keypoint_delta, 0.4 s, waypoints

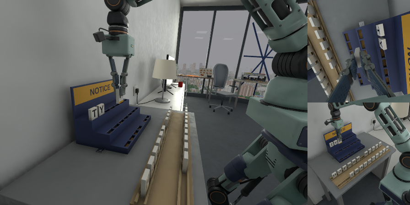R -120 104 501, 2 100 -2, -97 2 23, 11. Base. Camera 312, 2 28 96, 100 -6 0

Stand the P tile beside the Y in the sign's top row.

R431507561487501504508500499 B500500500
